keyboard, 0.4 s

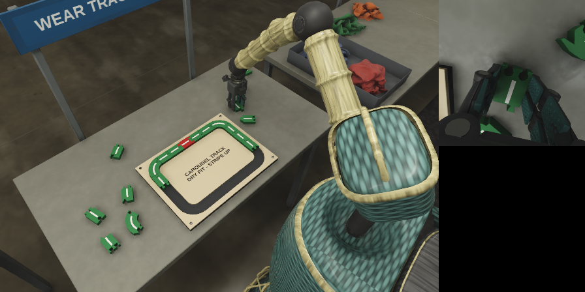R 86 1064 1132, 0 100 0, 82 0 57, 43. Base. Camera 1090, 0 78 63, 100 0 0

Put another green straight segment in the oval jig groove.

> a8 r36 s12 x9
